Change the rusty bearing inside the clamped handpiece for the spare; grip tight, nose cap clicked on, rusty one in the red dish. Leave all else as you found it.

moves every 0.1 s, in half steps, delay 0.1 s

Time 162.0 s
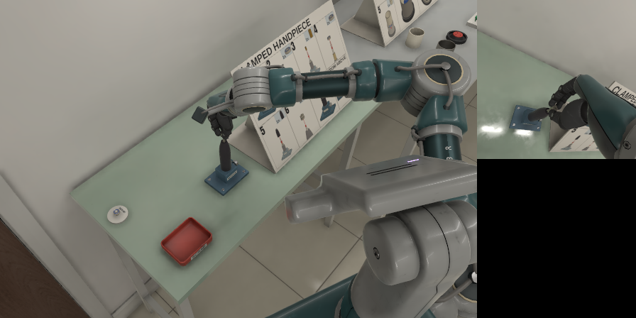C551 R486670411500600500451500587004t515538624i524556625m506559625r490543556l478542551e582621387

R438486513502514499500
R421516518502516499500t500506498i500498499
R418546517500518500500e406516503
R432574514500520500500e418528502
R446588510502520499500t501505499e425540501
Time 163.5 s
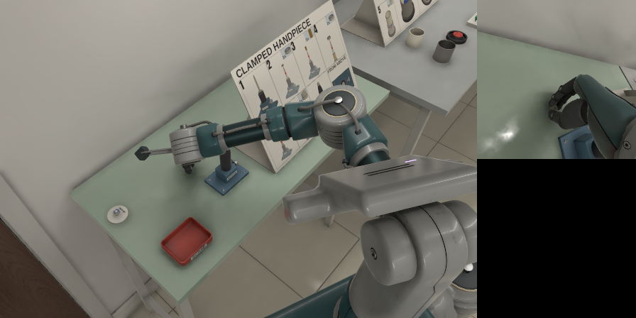C551 R461711418499600500488500599005t515537624i524556625m506558625r490543557l479542552e545640387

R499506498
hold
hold
hold
Rt500503499i500499499m500498499
Rt500499500i500499500m500499500
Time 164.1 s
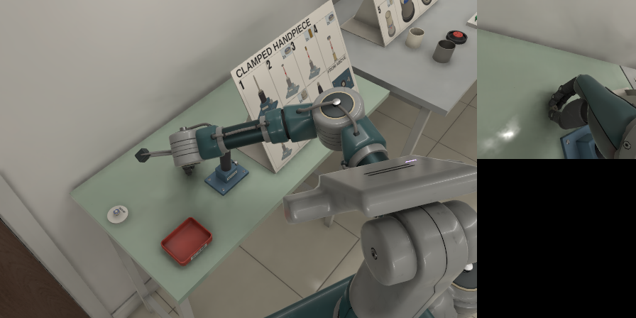C551 R461712418500600500488500599005t515537624i524556625m506558625r490543557l479542552e544641387

Ri500501500m500501500
Rt500499500i500502500m500502500
Rt500498500i500503500m500503500
Rt500497500i500503500m500503500
Rt500491500i500509500m500508500r500500502l500499502
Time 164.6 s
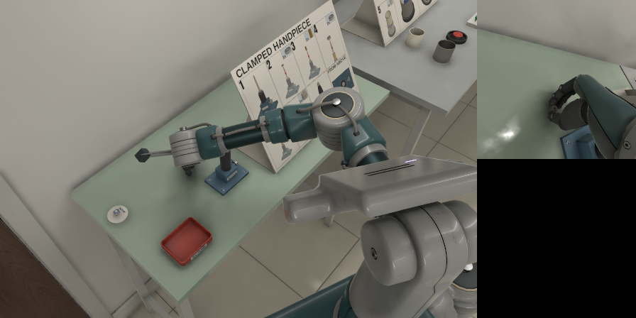C551 R461712418500600500488500599010t515535624i524559625m506561625r490543557l479542552e544641387

Rt500487500i500514500m500513500l501497503
Rt500489500m500510500r500497504l501498503
Rt500493500m500505500r500499503l500499502
Rl500500502
Rr500500502
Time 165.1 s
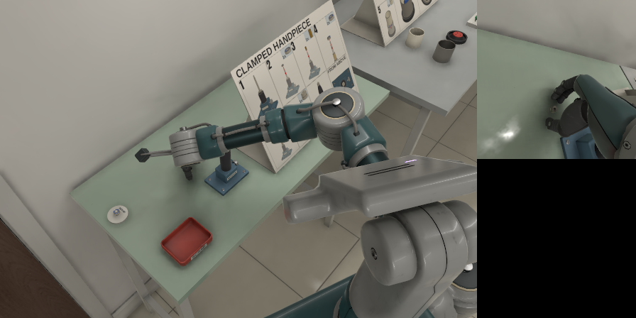C551 R461712418500600500488500599038t515521624i524573625m506574625r490541562l479539556e544641387

R500492496r500500502l500500502
R500480496r500500502
R501456497500504500500r500500502l500500502
R504430498500512500500r500500502e498458496
R511408495500520500500
R520398491502526499500r500499501l501500501
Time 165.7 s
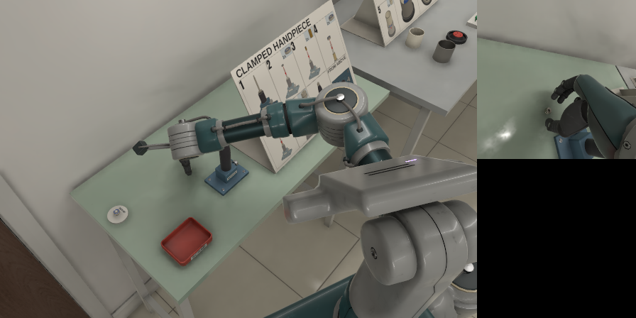C551 R461704418500600500492500600038t515520624i524573625m506574625r490541565l478539559e545636387

R530396489502530499500
R537398489499532498500
R547402487499534498500e514446492
R555408486499534498500e523448493
R560416483500534500500e530452494
